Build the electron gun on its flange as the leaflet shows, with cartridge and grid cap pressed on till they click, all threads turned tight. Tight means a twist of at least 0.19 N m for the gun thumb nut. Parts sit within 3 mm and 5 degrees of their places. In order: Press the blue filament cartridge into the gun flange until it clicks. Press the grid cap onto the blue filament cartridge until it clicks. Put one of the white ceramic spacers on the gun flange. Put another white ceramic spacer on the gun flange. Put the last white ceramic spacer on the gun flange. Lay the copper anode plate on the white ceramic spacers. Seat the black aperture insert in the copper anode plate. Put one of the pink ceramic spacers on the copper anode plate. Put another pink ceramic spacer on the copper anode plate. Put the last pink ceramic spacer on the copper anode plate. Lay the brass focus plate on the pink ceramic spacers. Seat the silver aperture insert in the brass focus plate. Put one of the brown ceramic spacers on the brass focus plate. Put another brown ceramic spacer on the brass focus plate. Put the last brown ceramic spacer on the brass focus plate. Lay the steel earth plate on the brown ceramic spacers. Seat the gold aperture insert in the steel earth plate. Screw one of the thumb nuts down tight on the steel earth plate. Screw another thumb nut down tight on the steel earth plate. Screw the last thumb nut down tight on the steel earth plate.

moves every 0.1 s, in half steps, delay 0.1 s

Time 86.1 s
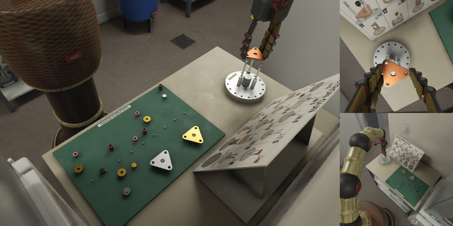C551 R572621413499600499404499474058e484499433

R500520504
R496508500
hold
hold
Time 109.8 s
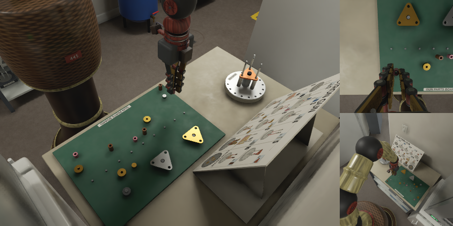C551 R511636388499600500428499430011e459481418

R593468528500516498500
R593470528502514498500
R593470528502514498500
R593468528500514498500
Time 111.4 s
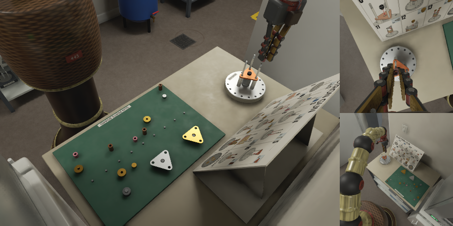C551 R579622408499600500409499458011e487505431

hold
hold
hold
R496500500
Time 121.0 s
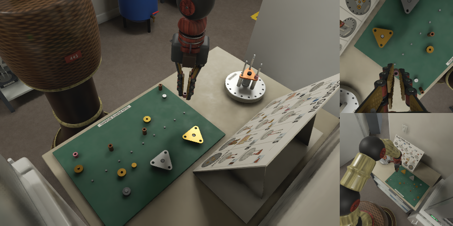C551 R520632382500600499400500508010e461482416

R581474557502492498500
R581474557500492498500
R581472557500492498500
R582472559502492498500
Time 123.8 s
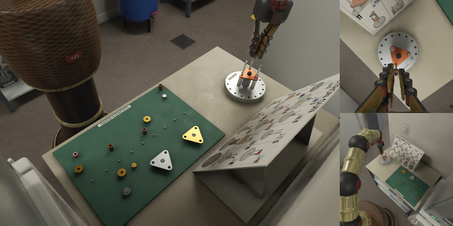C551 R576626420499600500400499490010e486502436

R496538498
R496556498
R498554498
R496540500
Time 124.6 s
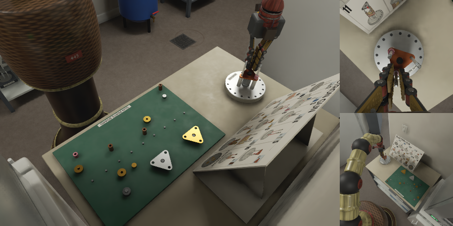C551 R576640420500600500400500490010e489511436

R496500498500500500510
hold
hold
hold
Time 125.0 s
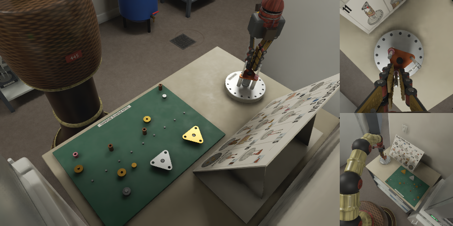C551 R576640420500600500400500490012e489512436

hold
hold
hold
hold
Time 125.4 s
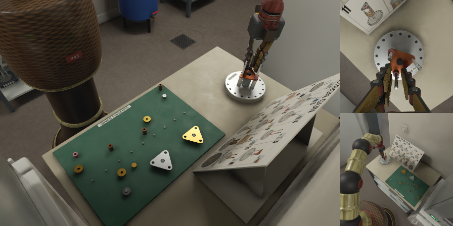C551 R576641420500600500400500490020e489511436

hold
hold
R498476500
R496452500500500500506
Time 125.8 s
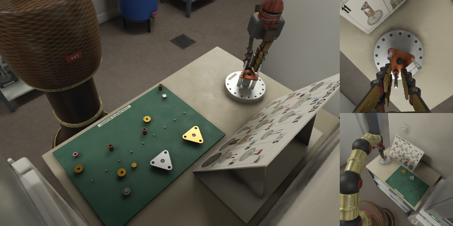C551 R576641420500600500400500490020e489512436

R496422500
R492410499
R481418490
R460442479500498500500
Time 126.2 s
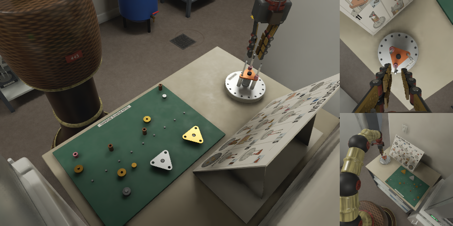C551 R574623419500600499400500490027e484499436

R435472464502494502500
R415492451502490502500
R405508446500486500500
R405510446500482500500
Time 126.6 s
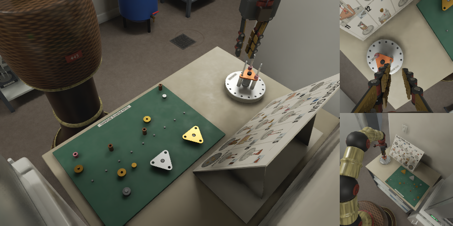C551 R561621411500600500401500485026e478491433

R405512448500480502500
R405512448500480502500
R405514448498480502500
R405512446498480500500
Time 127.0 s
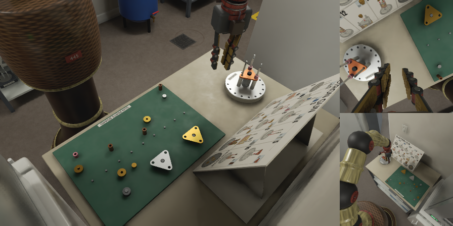C551 R538625398500600500405500468026e466482425

R405512446500482500500
R405512448500482502500
R405514448500480502500
R407512446498480500500
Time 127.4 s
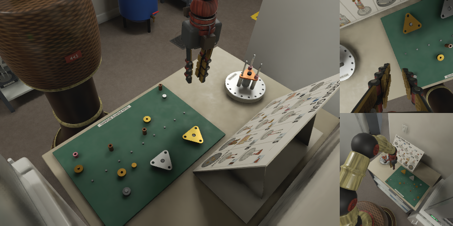C551 R518628386501600501411501455026e457478417

R405514446498480502500
R405512448500480502500
R405512448500480502500
R405512446498480500500
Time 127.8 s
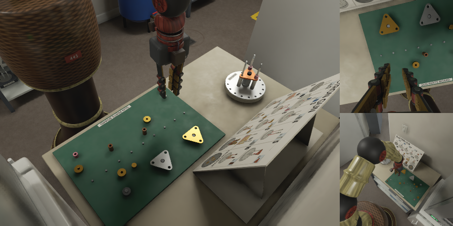C551 R497632374500600501419501442026e448476410

R407514446498480500500
R405514448500480502500
R407512448500480502500
R407514446498482500500
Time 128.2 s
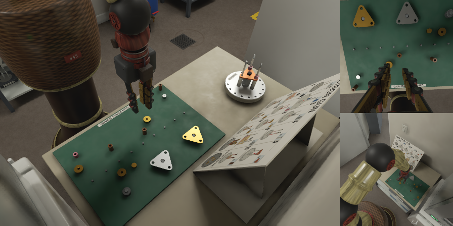C551 R477635362500600501429501430026e439476401

R405514446498482500500
R405512446498480502500
R407512446498480502500
R407514448498482500500
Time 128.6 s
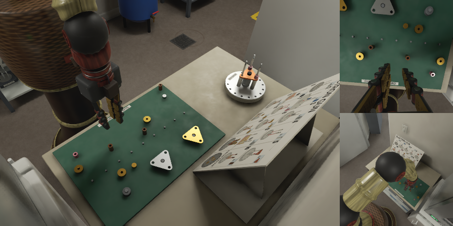C551 R457639350500600501440501420026e429478392

R407514448498484500500
R411516450498488502500
R428526460500494502500
R449536472500498502500
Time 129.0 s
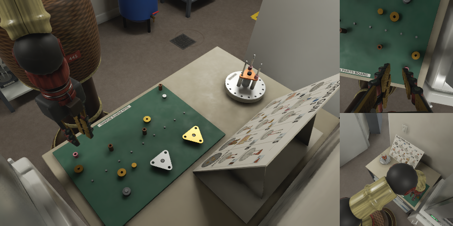C551 R440642341501600500447501415026e421480386

R474534484498498502500
R492526497
R500512502
hold
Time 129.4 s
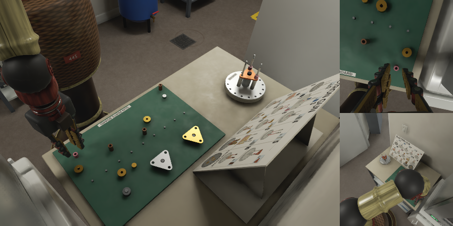C551 R435650338500600501448500415026e418486380

hold
hold
hold
hold
hold
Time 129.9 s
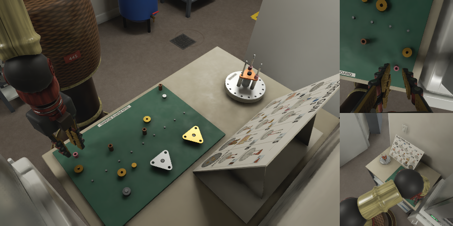C551 R435650338500600500448500415026e418486380

R502496504
hold
hold
hold
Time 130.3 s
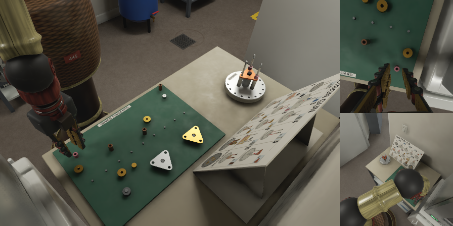C551 R436650338500600500448500415026e418486380

R498516500
R496532498
R496534500
R500522500
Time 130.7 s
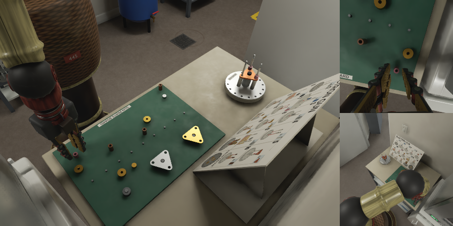C551 R435655337500600500448500415026e419490377

R500510504
hold
R498496502
R498498502500502500474
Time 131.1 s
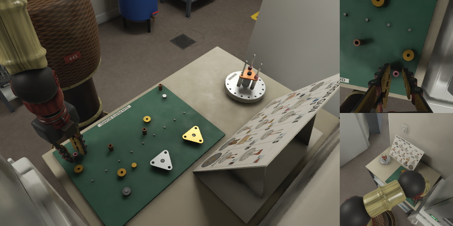C551 R435657337500600500448500415026e419492376

R500498502
hold
hold
hold
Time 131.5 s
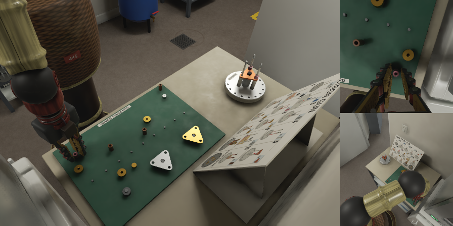C551 R435657337500600500447500415017e419492376

hold
hold
hold
hold
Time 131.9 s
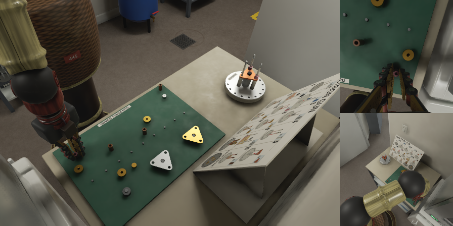C551 R435657337500600500447500415012e419492376

hold
hold
hold
R502472504
R511450509500498500500
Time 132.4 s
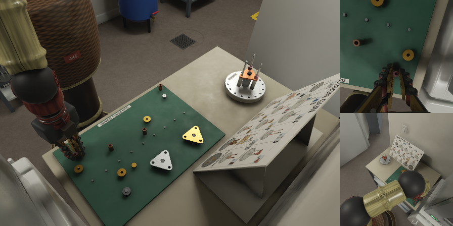C551 R435657337500600500447500415012e419490377

R538440523500494500500
R564446539500490500500
R583458549500484500500
R591470552500480500500
